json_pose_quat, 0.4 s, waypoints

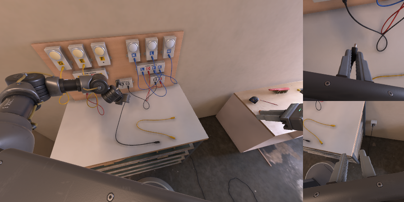R 486 -389 333, 44 48 -76, 74 -67 1, 25. L 589 298 149, 56 -2 -83, -4 -100 1, 11. Base. Head 12 50. Camera 125 17 746, 63 14 -77, 21 -98 0
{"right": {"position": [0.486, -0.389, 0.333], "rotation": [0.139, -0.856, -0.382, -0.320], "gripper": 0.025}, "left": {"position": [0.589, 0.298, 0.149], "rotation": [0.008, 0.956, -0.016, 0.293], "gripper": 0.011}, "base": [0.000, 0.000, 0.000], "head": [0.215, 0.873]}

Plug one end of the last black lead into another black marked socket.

{"right": {"position": [0.487, -0.388, 0.333], "rotation": [0.140, -0.856, -0.381, -0.320]}, "left": {"position": [0.680, 0.355, 0.145], "rotation": [-0.053, 0.940, 0.170, 0.292], "gripper": 0.000}, "head": [0.211, 0.873]}
